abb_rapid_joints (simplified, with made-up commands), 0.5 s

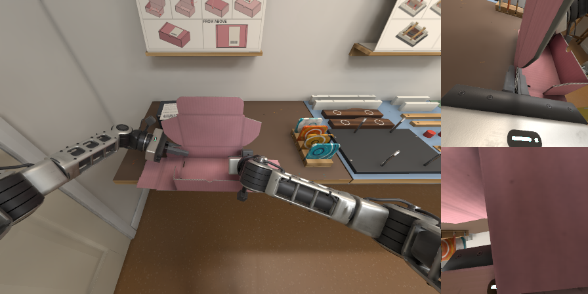R joints 36 28 -69 108 -3 -77 71, 490 -77 23, 76 2 -65, -2 100 0, 2. L joints 50 36 -64 57 136 -68 80, 512 126 35, -1 -93 -37, -100 0 0, 3. Torso joints 468. Base. Head 0 47. Camera 119 0 481, 68 0 -73, 0 -100 0
T_ROB_R: MoveAbsJ [36.0,27.8,-68.7,108.2,-2.8,-76.8,71.2], v10, fine, tool0;
T_ROB_R: g_MoveTo 2.4;
T_ROB_L: MoveAbsJ [49.8,36.0,-64.0,56.6,135.6,-68.5,80.0], v10, fine, tool0;
T_ROB_L: g_MoveTo 2.6;
Set_torso [468.0];
Set_base [0.0,0.0,0.0];
Set_head [0.0,47.0];

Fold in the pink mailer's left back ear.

T_ROB_R: MoveAbsJ [35.5,27.9,-69.2,107.8,-3.9,-76.1,71.9], v20, fine, tool0;
T_ROB_R: g_MoveTo 0.0;
T_ROB_L: MoveAbsJ [49.6,36.7,-63.7,57.5,135.6,-67.6,80.2], v10, fine, tool0;
T_ROB_L: g_MoveTo 25.6;
Set_base [0.1,-0.1,0.0];
Set_head [-0.1,46.9];
